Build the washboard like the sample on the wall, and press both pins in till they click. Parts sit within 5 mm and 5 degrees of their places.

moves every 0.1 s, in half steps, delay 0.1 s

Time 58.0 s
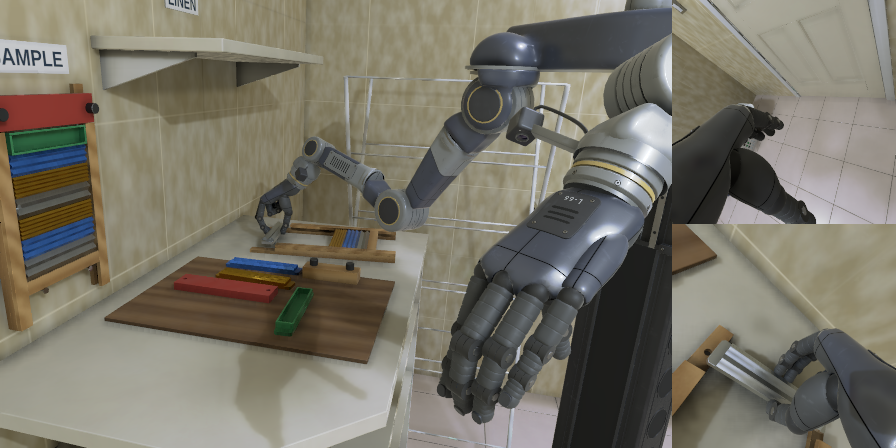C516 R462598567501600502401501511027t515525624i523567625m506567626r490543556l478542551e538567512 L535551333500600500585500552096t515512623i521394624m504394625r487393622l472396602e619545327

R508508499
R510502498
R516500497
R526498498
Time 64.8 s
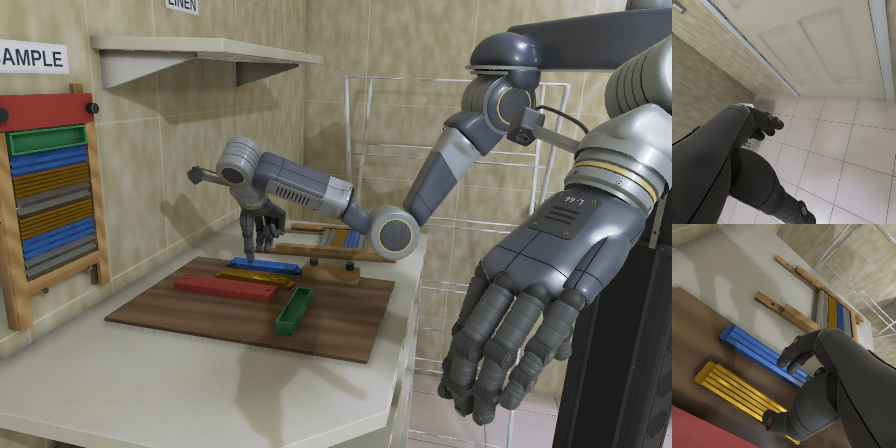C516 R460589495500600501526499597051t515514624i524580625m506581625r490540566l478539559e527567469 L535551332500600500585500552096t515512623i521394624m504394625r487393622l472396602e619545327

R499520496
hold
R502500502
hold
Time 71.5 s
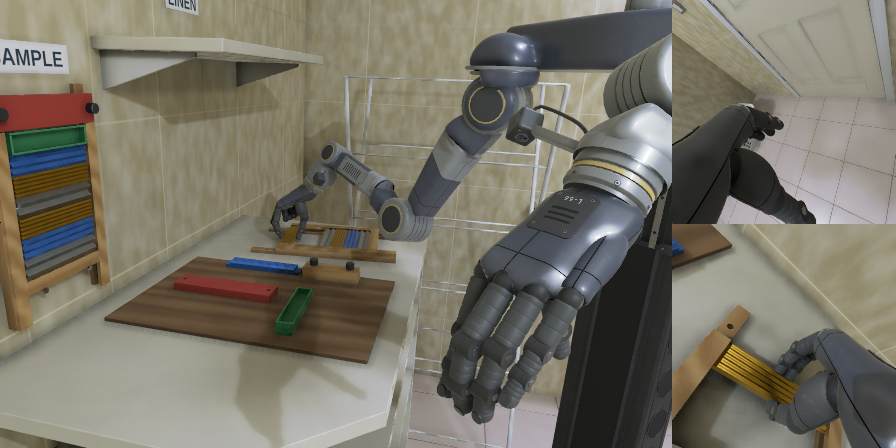C516 R474600565500600499401500511027t515525624i523567625m506567625r490543556l478542551e539571505 L535551333500600500585500552096t515512623i521394624m504394625r487393622l472396602e619545327

R538498496
R520498499
hold
R502498500
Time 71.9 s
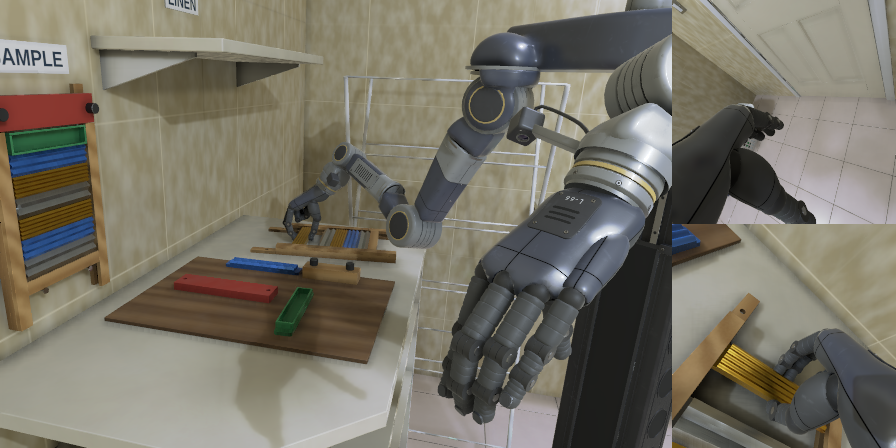C516 R480600564500600499401500511027t515525624i523567625m506567625r490543556l478542551e543574503 L535551333500600500585500552096t515512623i521394624m504394625r487393622l472396602e619545327

hold
Rt500513497i500494498m500494498
R504498499t500504499i500498499m500498499
Rt500499500i500501500m500501500
R506498499t500498500i500502500m500502500
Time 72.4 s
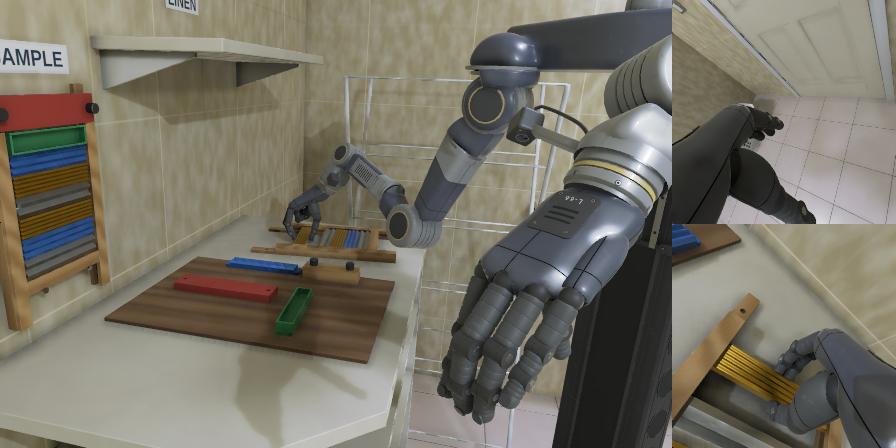C516 R481600564500600499401500511028t515525624i524568625m507568625r490543556l478542551e543574503 L535551333500600500585500552096t515512623i521394624m504394625r487393622l472396602e619545327

Rt500497500i500503500m500503500
R504496501499500492500t500496500i500504500m500504500
R500492502497500484500t500494500i500506500m500506500r500498504l500499504
R498490500498502478500i500505500m500505500l500499503
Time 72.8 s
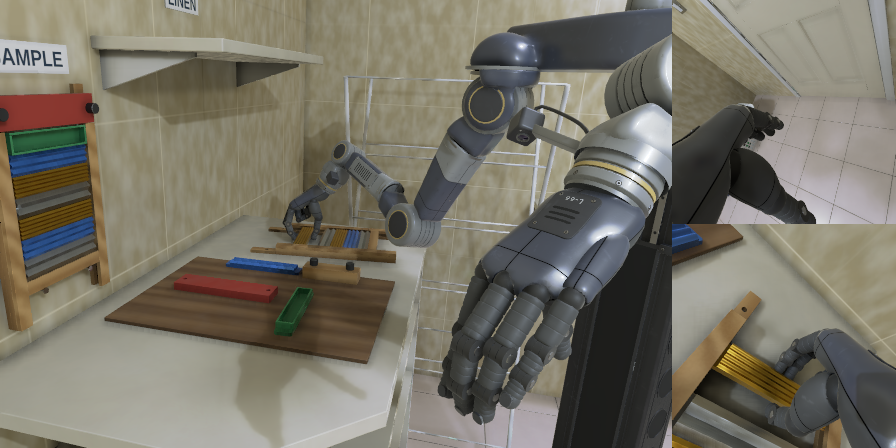C516 R481600564504600498401505511036t515521624i524572625m507572625r490543556l478542551e543574504 L535551333500600500585500552096t515512623i521394624m504394625r487393622l472396602e619545327

R500490500500502474500r500498506l501498505
R508490499498500478500l500500503
R520492499500500486500r500500504l500500503
R530496497r500500502l500500502
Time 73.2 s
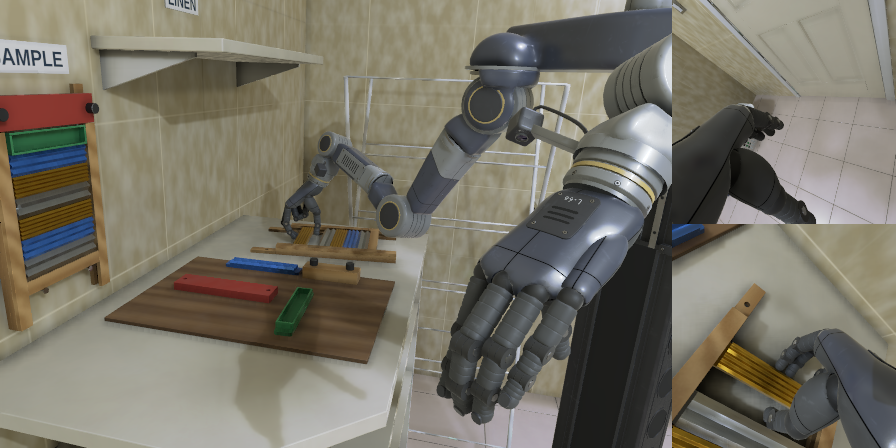C516 R482598564520598497403520512044t514517624i524576625m507576625r490541562l478540556e538570507 L535551333500600500585500552096t515512623i521394624m504394625r487393622l472396602e619545327

R534498496r500500502
R532498497r500500502l500500501
R526498496l500500501
R516498497
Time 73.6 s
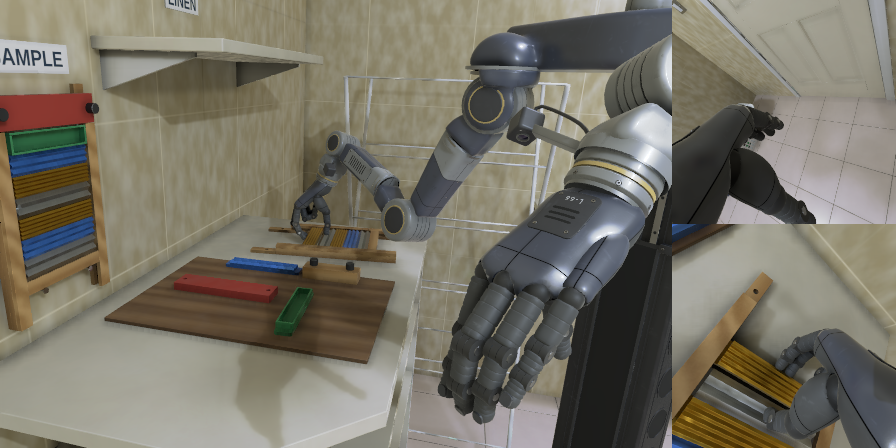C516 R488598563522597497403522512044t514517624i524576625m507576625r490541565l478540558e541572506 L535551333500600500585500552096t515512623i521394624m504394625r487393622l472396602e619545327

hold
hold
R502494500t500496500i500504500m500504500l501499501
R500486500500500502500
R500470498500498512500
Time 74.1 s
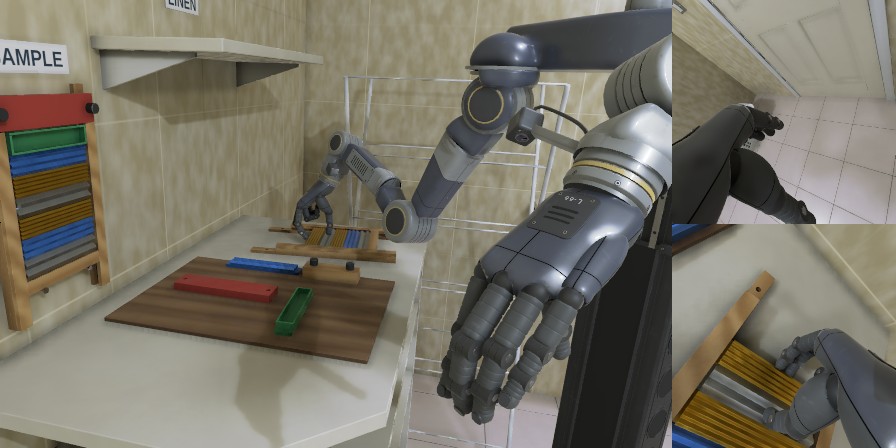C516 R490597563522597497403523512047t514516624i524578625m507578625r490541566l478540559e541572506 L535551333500600500585500552096t515512623i521394624m504394625r487393622l472396602e619545327

R501458492501494520500
R494460479502482522500
R486466466501472518500
R483476458500468514500
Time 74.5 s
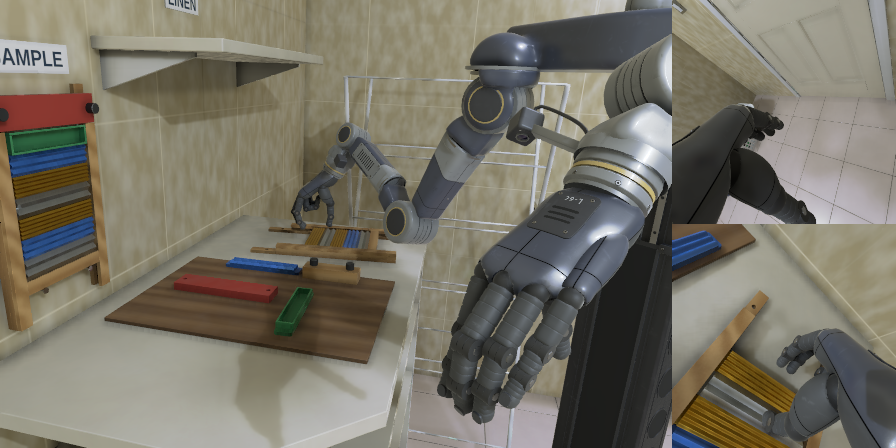C516 R488590560510599499401510505052t514513624i524581625m507581625r490541566l479539560e542573505 L535551333500600500585500552096t515512623i521394624m504394625r487393622l472396602e619545327

R480484457498464511500
R478488457497464507500
R478490455499464504500
R480494455498464502500
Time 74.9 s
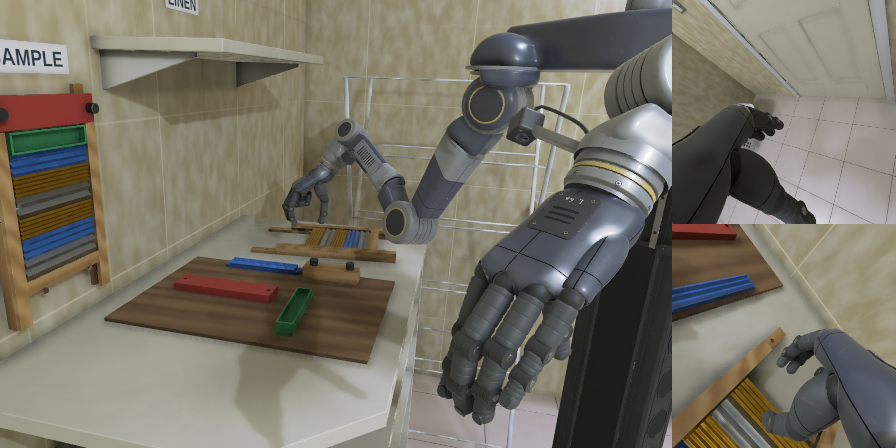C516 R483586551502600500402502479053t514513624i524581625m507581625r490541566l479539560e541572505 L535551333500600500585500552096t515512623i521394624m504394625r487393622l472396602e619545327

R480496457498464502500
R478496455498464502500
R478496455500464500500
R478498457500464500500
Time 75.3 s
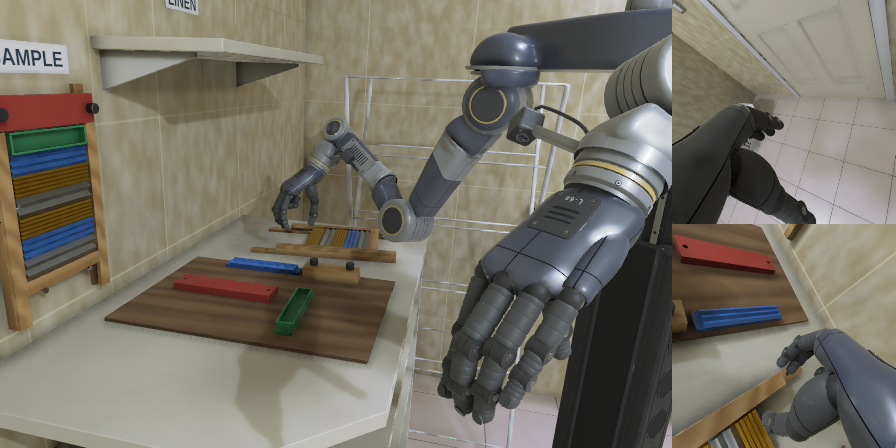C516 R478585541500600500412500452053t514513624i524581625m507581625r490541566l479539560e539571505 L535551333500600500585500552096t515512623i521394624m504394625r487393622l472396602e619545327

R478500455498464500500
R478500455500464500500
R478500455500464500500
R478500455498464500500
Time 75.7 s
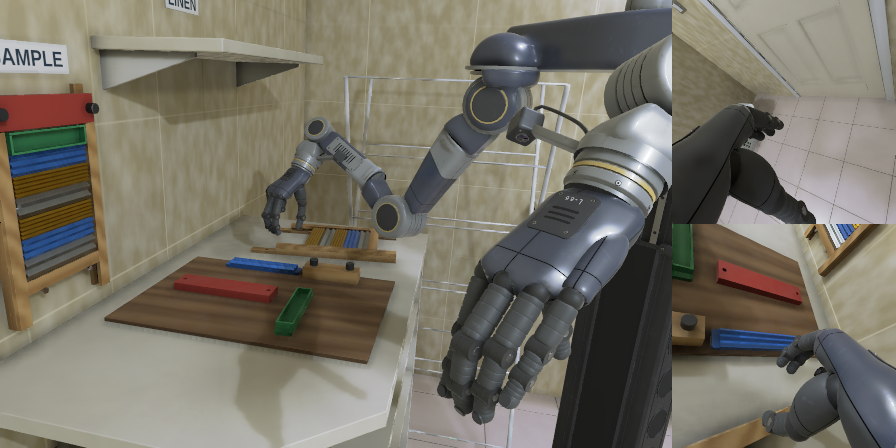C516 R473585531501600500429501430053t514513624i524581625m507581625r490541566l479539560e535569505 L535551333500600500585500552096t515512623i521394624m504394625r487393622l472396602e619545327

R480502457500464500500
R480504455500464502500
R478506455500464502500
R478510455500464500500
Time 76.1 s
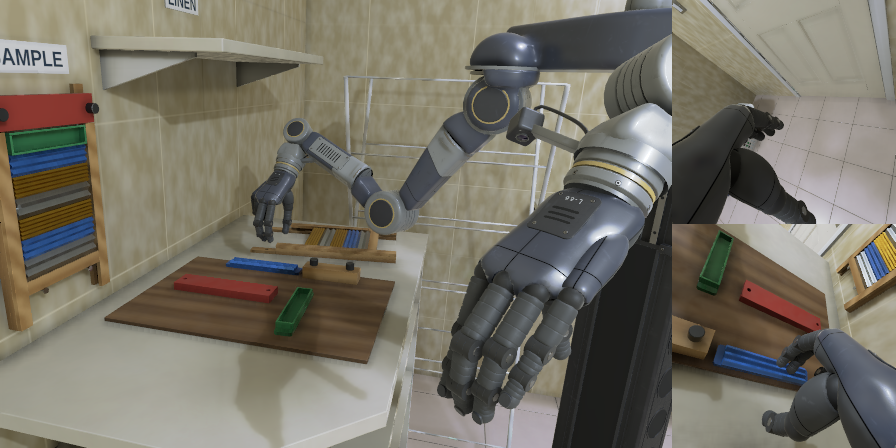C516 R467586521501600500452500412053t514513624i524581625m507581625r490541566l479539560e531566505 L535551333500600500585500552096t515512623i521394624m504394625r487393622l472396602e619545327

R481514459500466500500
R487524470498474500500
R493528483498486500500
R499518492500494500500
